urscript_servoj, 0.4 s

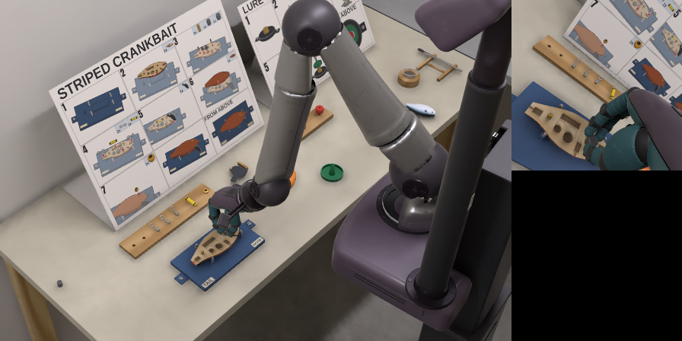R joints -18 40 14 132 53 -37 -22, 411 148 72, 0 -1 -100, 99 -12 0, 8, tips 15 35 124, 23 57 126, 7 60 125, -10 41 60, -21 40 54. Torso joints 787. Base. Camera -303 1023 1408, 41 -57 -71, -80 -59 1
servoj([-0.3183, 0.6978, 0.2519, 2.2970, 0.9332, -0.6453, -0.3893])
rq_move(234)
set_thumb([0.015, 0.035, 0.124])
set_index([0.023, 0.057, 0.126])
set_middle([0.007, 0.060, 0.125])
set_ring([-0.010, 0.041, 0.060])
set_little([-0.021, 0.040, 0.054])
set_torso([0.787])
set_base([0.000, 0.000, 0.0000])

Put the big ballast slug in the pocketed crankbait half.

servoj([-0.3670, 0.7724, 0.2599, 2.2325, 0.9601, -0.6712, -0.3965])
rq_move(255)
set_thumb([0.016, 0.041, 0.123])
set_index([0.023, 0.055, 0.125])
set_middle([0.006, 0.056, 0.124])
set_little([-0.021, 0.040, 0.055])
